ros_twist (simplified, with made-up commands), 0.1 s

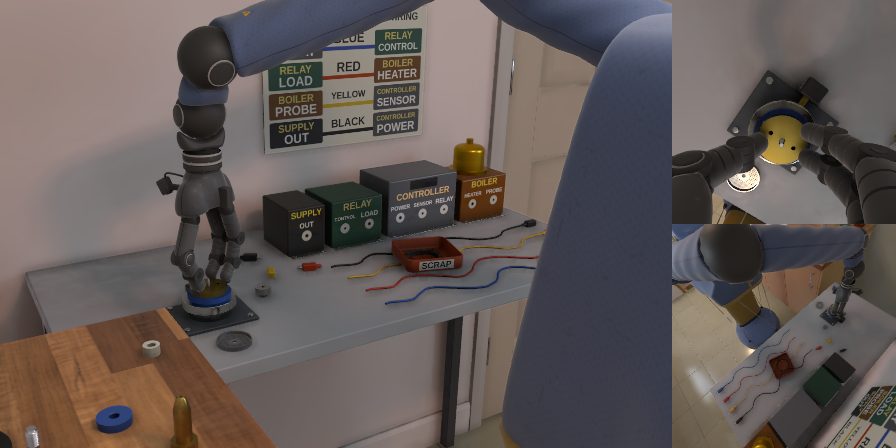R 703 293 834, 0 1 -100, 52 -86 -1, 33, tips 0 -28 176, 15 27 178, -15 27 178. Camera -313 679 1295, 80 -50 -33, -53 -85 0

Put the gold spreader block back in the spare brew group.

twist: {linear: {x: 0.000, y: 0.000, z: 0.000}, angular: {x: 0.00, y: 0.00, z: 0.00}}
gripper: {position: 0.035}
thumb: {thumb_x: 0.000, thumb_y: -0.100, thumb_z: 0.020}
index: {index_x: 0.000, index_y: 0.080, index_z: 0.020}
middle: {middle_x: 0.000, middle_y: 0.080, middle_z: 0.020}
